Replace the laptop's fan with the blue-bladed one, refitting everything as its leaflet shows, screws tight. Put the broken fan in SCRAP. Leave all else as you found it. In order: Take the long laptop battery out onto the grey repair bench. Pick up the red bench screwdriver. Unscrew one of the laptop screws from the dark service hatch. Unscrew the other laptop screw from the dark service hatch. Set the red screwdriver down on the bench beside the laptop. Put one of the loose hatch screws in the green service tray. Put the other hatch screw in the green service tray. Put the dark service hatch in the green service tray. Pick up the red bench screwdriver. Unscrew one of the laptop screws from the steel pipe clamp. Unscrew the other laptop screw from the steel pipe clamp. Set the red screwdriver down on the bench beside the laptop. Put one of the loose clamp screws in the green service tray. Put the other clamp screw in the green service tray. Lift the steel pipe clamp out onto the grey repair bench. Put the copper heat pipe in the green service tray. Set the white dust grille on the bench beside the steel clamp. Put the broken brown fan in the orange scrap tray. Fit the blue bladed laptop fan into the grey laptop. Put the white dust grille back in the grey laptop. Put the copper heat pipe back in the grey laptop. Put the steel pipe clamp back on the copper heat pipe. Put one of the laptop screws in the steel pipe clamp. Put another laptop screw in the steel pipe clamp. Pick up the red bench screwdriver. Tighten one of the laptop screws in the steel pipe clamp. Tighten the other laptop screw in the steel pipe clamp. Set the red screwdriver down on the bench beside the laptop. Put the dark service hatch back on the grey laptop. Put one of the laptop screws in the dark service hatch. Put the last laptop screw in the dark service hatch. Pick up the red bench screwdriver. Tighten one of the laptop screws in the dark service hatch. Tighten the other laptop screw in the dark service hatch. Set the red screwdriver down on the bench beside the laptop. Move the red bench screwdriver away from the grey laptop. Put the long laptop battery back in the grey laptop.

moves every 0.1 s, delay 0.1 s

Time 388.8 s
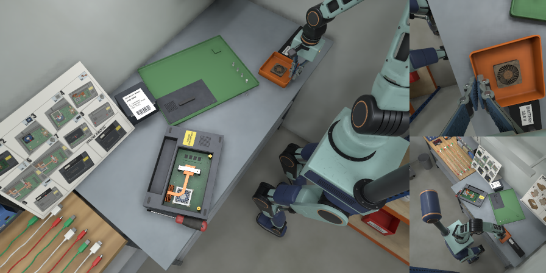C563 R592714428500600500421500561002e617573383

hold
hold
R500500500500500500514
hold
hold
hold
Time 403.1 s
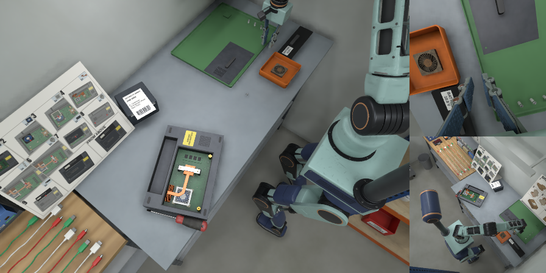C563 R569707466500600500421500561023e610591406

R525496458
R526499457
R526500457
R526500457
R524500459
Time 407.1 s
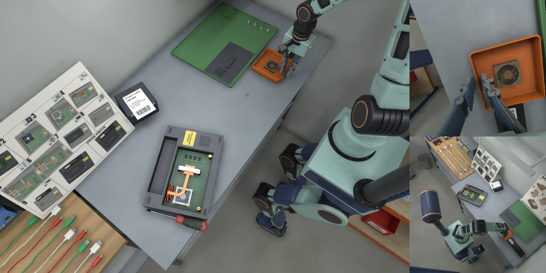C563 R585714433500600500421500561017e617576388

R500498499
R500490499
R499481499500502500500
R494478497500510500500
R489480494500520500500
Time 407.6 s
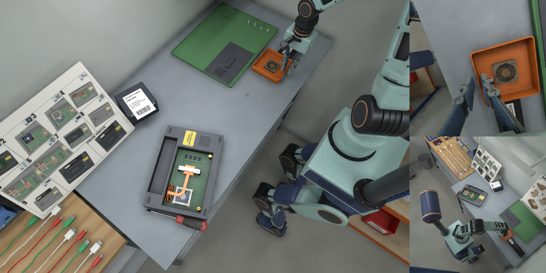C563 R584709433500600500423500564017e617574385

R484488491500530499500
R483495490500538499500
R481499489500541500500
R480500488500541500500
R480501487500541500500
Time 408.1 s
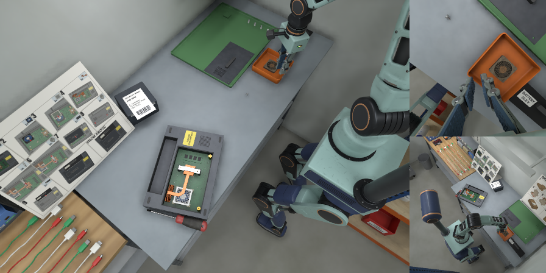C563 R575704428500600500476500597017e611571378

R480501488500541500500
R480501488500542500500
R481501489501541500500
R481502489503541501500
R482502489506540502500
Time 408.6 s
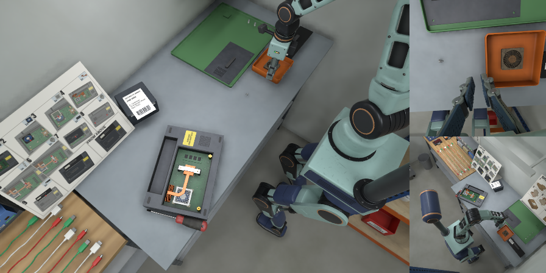C563 R565705421500600501551499586017e603570375

R483502490510536503500
R485502491514533504500
R486502491514530503500
R487502492514529503500
R487502493513528503500
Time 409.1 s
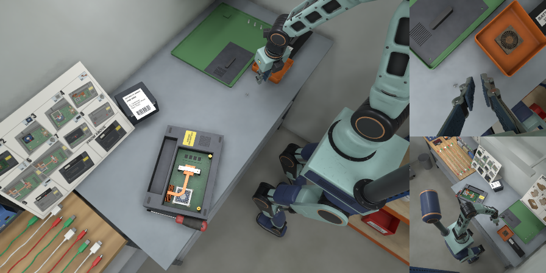C563 R556706416501598522592491538017e595568364

R487502492513529503500
R488503492514530503500e472507483
R486503492515532503500
R486504492517535504500
R485507491519535502500
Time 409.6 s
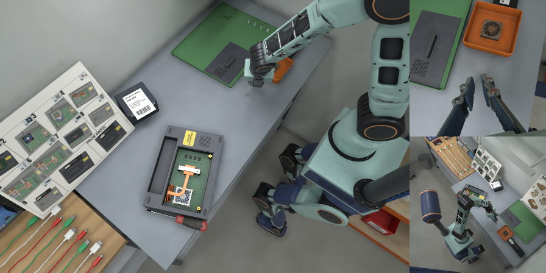C563 R549707412514590542598494480017e581571354

R484512490520532496500
R485514490517526492500
R489512491513518493500
R495507495508510496500
hold
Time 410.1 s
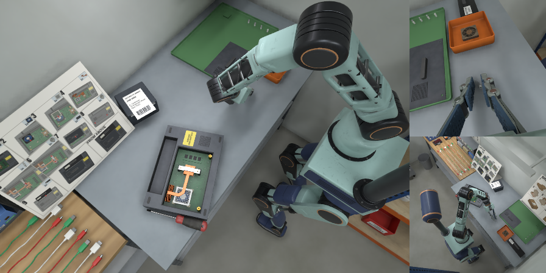C563 R542713407544572553577500436017e554589343

R500501500
R500500500500500500500
hold
hold
R501501500
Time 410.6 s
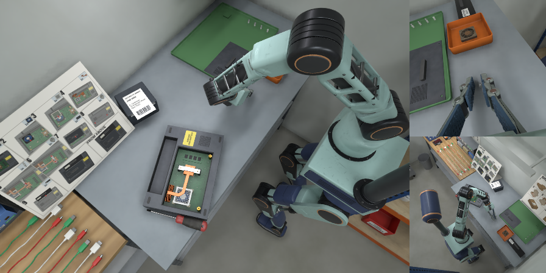C563 R542714407546571554576500435017e551591343

R500503500
R500504500
R500504499
R500504500
R500505500500499500500
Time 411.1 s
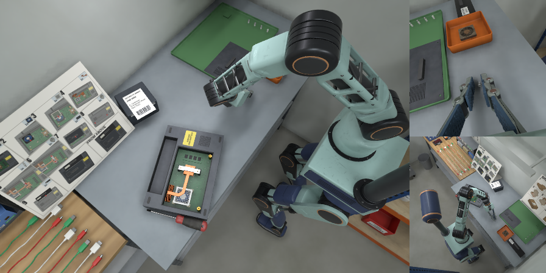C563 R542715406546571554576500435017e550592343

R500505500
R500504500
R499504500
R500504500
R500503500
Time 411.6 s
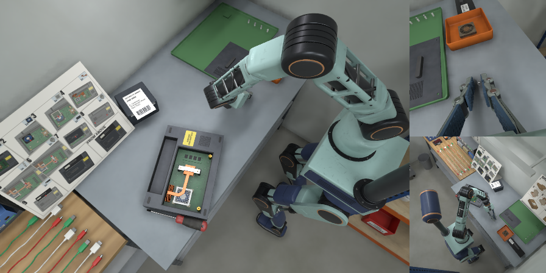C563 R542718407546571554576500436017e549594342

R500500500
hold
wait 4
R501500500500500500483
hold
R500500500
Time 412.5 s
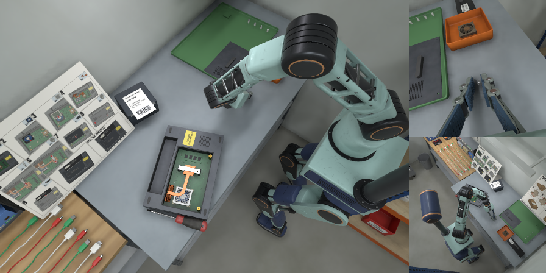C563 R542718407546571554576500436017e549594342

hold
hold
hold
hold
hold
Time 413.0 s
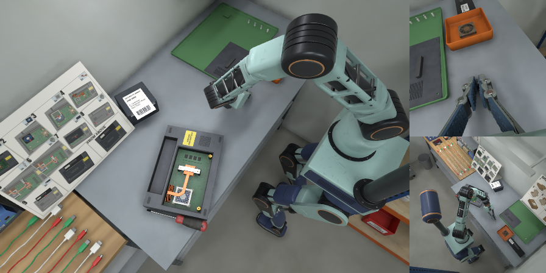C563 R542718407546571554576500436007e549594342

R500490500
R500479501499499500500
R502473506496495500500
R505473514493488499500
R508482522488479498500
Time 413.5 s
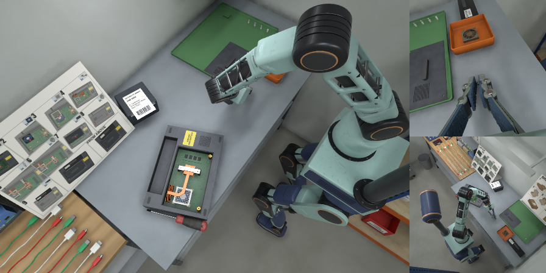C563 R542710408544572554579498438007e555588343

R510492528484472498500
R510497531482470498500
R510498531481469499500
R510499530481470499500
R510499528482471499500
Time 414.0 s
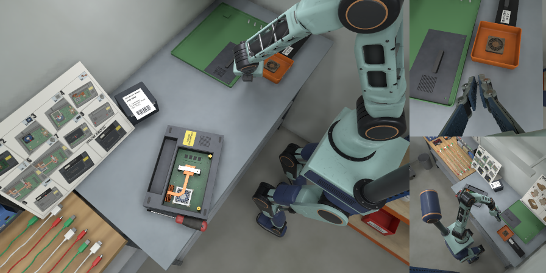C563 R547705422521586547598484486007e574575355

R509498527484472499500
R509498527485472499500
R509498527484472499500
R510499529483471498500
R511500531482469498500
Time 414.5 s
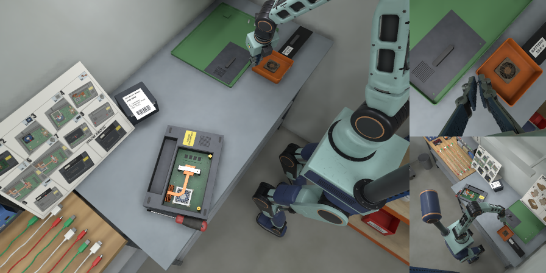C563 R552704437504597524590486541007e590573374

R511500531483468498500
R511500532487467496500
R511501532494465493500
R511502531499464492500e502517522
R511501531502464491500e500514517
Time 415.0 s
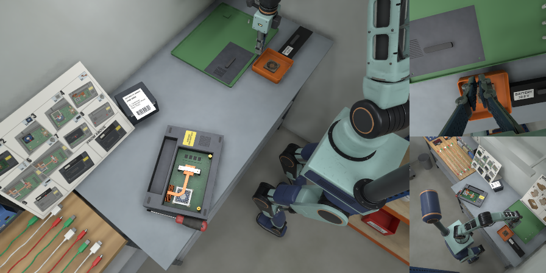C563 R558704454505600500550498587007e598584396

R511501532502464491500
R509502532502465491500
R510502532502465491500
R510502532502464491500
R509502532502464491500
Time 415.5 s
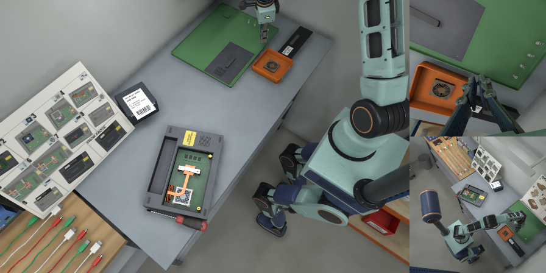C563 R564705471518598510484493598007e597591404

R509503532502464491500
R509503531501465492500
R508506527501468493500
R506509521501475494500
R503514511501486497500
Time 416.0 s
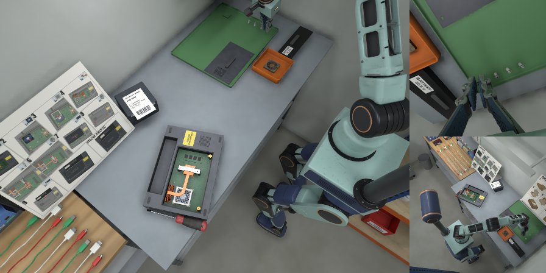C563 R569706488522594525427499568007e599596409

R501515505
R500509500501500500500
R500503499
hold
hold
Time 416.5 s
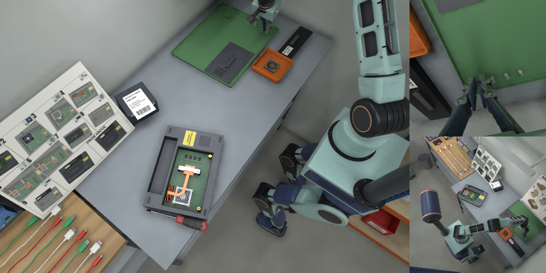C563 R569712491521593529419500558007e599599411

R501501503
R503501505
R504501505
R504501505
R504502505
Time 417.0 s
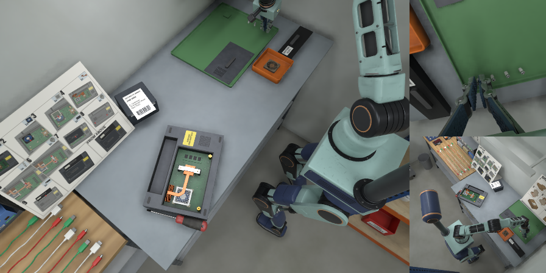C563 R571712492521593529419500558007e599600412

R504502504
R503501503
hold
hold
hold
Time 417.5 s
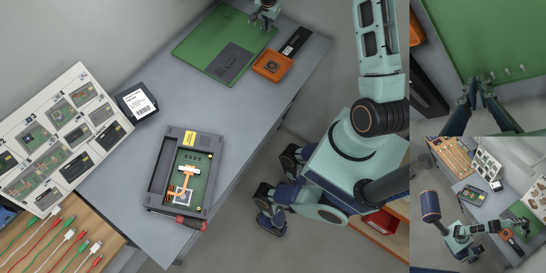C563 R572713494521593529419500559007e600601413

hold
R499500499
R499501499
R499503500
R500505500
R500505500
R500505500
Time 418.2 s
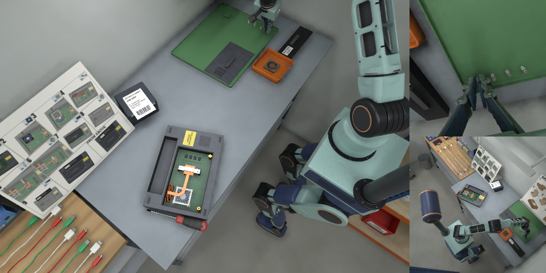C563 R572714494522593529419500559007e600601413

R500505500
R499505500
R500500500
hold
hold
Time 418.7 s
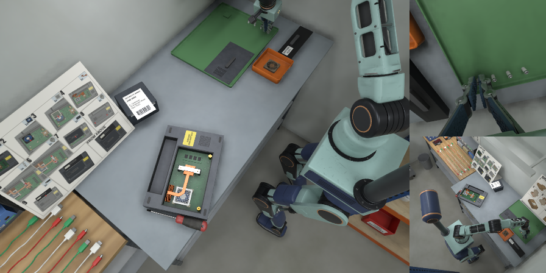C563 R572715494521593529419500558007e599602413

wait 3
R499501500
hold
hold
R499502499
R500502499
hold
R501502500
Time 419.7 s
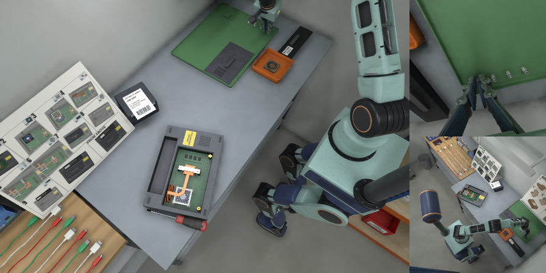C563 R572715494521593530419500559007e599601413

R500502501
hold
R499502501
hold
R499502500
hold
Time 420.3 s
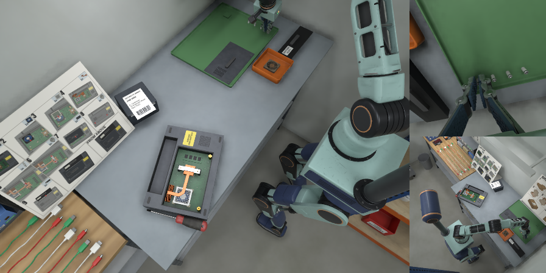C563 R572715494522593529419500559007e599602414

R500503500
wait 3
R499502500
R499502499
hold
R500502498
R501502499
hold
R501502501
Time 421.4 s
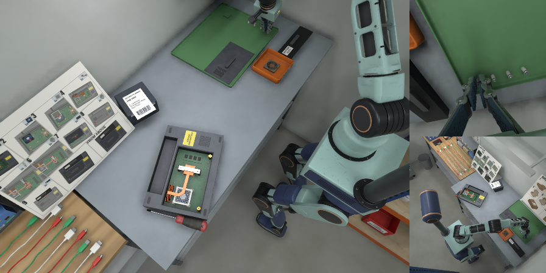C563 R572715494521593530419500558007e599601413

hold
R499502501
R498502501
R498502500
R499502499
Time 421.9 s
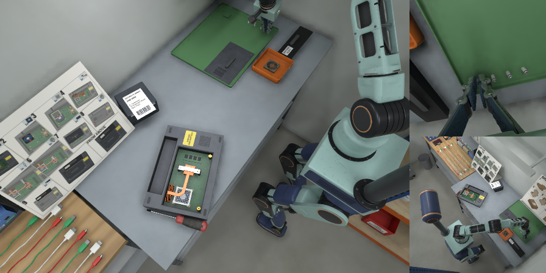C563 R572715494522593529419501559007e599602414

hold
R500503500
hold
hold
hold
R500501500500500500500
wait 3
R500500500
hold
hold
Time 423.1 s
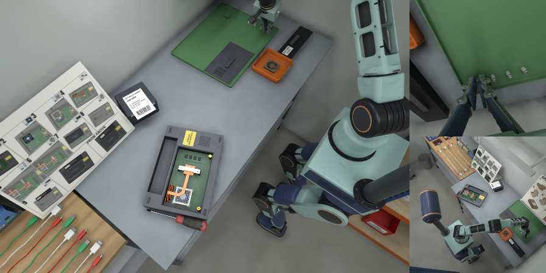C563 R572715494522593529419500559007e599602413

hold
R500501500500500500514
R500502500500500500511
R500503500
R500502500499500501500
R500497500
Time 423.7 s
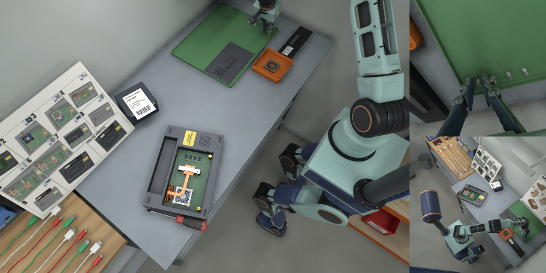C563 R572716494521593529419500559018e599602414

R501488500500500500500
R498478498500501500540
R491470489499506502540
R483469480498511504540
R473478468497517506540
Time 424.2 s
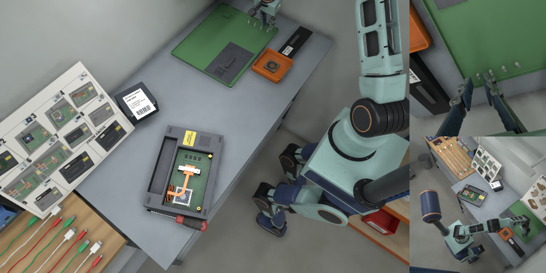C563 R569705491520594527423499563030e600598411

R467489461496521507540
R464493458496522507540
R465493458495522507540
R464493457495522508540
R465494459496522508540
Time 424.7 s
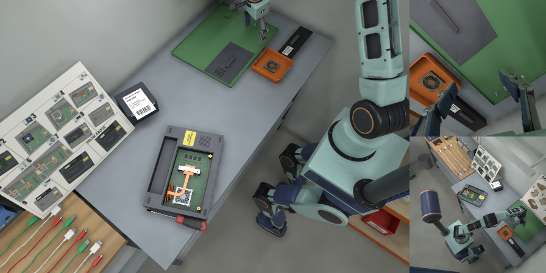C563 R551699469515598513453495588099e594591403

R463494459496523508532
R462494460495522508500e493496492
R461494462495522508500
R459495463495523508500
R458495465494522508500
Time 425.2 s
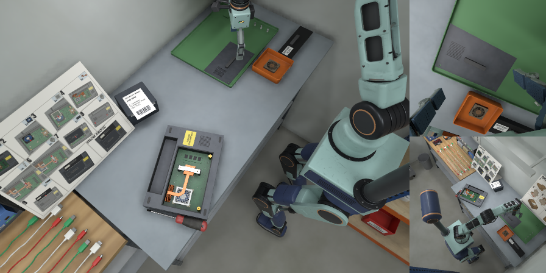C563 R530695448503600502495498600138e590587397

R456495467493522509500
R456496469493522509500
R454497469493522509500
R452497472493521509500
R451497473492522509500
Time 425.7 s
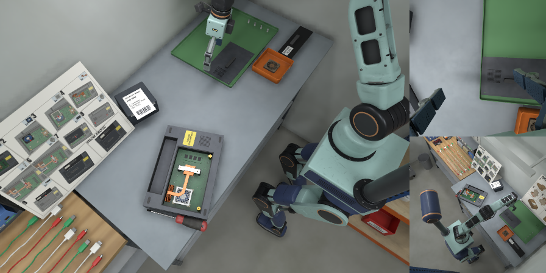C563 R506693430486599492536513593138e583587393

R451497474492522509500
R451498474493522510500
R450497474493522510500
R451498474493521509500
R451501476495518508500
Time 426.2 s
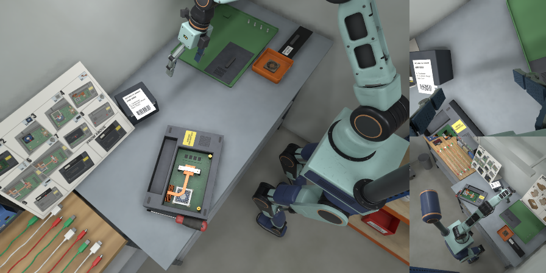C563 R478691416466593488566533567138e575589390

R451505476496514507500
R451510476498508504500
R453514478
R455515479
R461514482
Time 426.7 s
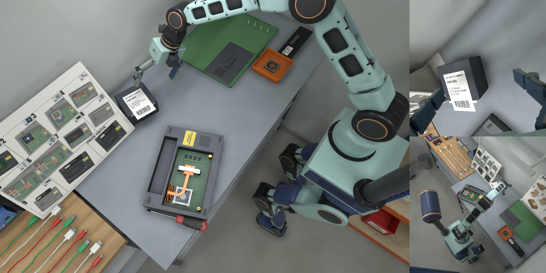C563 R452696403458590490575541553138e560597384

R471510487
R482506492
R492503497
hold
R500500501
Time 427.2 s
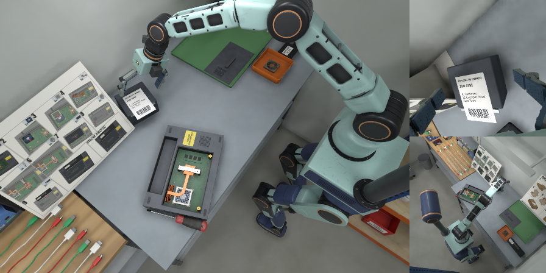C563 R441700398458590490574541553138e550607380

hold
R499501500
R494508499502501498500
R490514498503501496500
R488516497504501495500
R491513498503502496500
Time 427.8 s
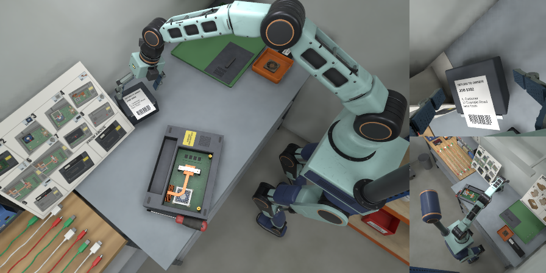C563 R438704397461592493576537554138e546611378

R495507499502501498500
hold
hold
hold
hold
R499502500
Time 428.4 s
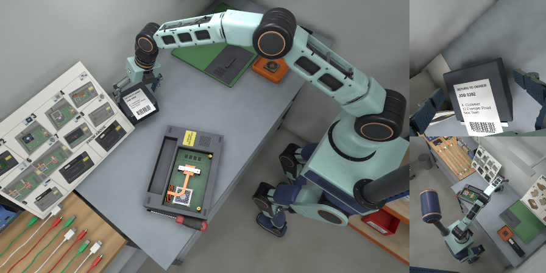C563 R436706397463593496578533554138e542616375

R498504500
R498505499
R498505499
R498504500
R498505500
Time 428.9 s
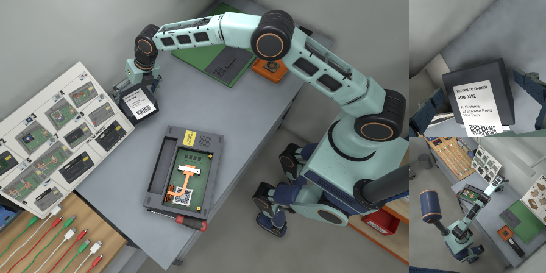C563 R435708397463593496578533554138e541617375

R498505500
R498505500
R498505500
R498505500
R501499500
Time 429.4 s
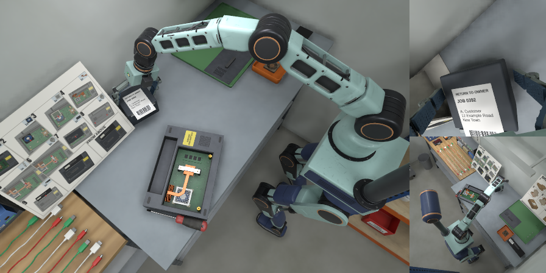C563 R434711397463593496578533554138e540620375

hold
hold
R500499501
hold
hold
hold
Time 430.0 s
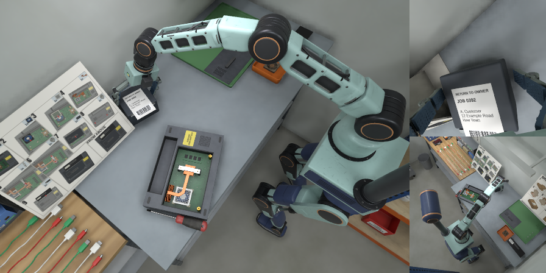C563 R434711397464593496578533554138e540620375

R503500501
R505500501
R507500502
R509500503
R510500503
R511500504
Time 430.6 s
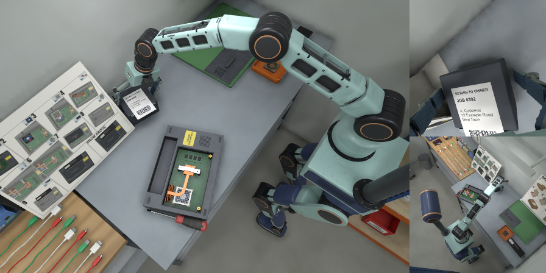C563 R435711397463593496578533553138e541618375

R511500504
R510500504
R509500503
R510500503
R511500504
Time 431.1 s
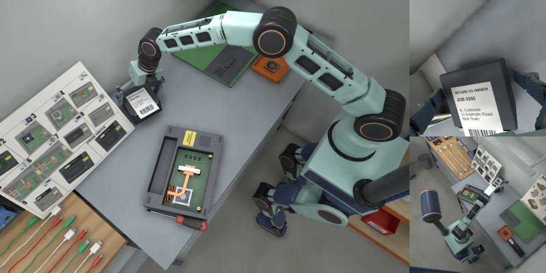C563 R438710397463593496578533553138e543615376

R511500504
R511500505
R510500504
R510500504
R509500503
